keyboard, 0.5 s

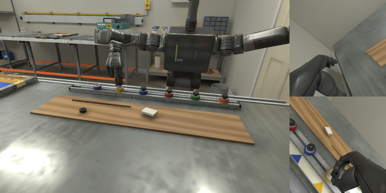R -118 276 754, 0 100 0, 10 0 -100, 19, tips 15 29 125, 24 64 125, 6 63 126, -10 42 56, -22 42 51. L 562 4 581, 0 100 0, 20 0 98, 96, tips 15 12 123, 21 -106 124, 4 -106 125, -13 -107 122, -28 -104 102. Base. Camera 337, 1 42 91, 100 -2 0

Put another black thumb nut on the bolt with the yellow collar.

R> f11 x15
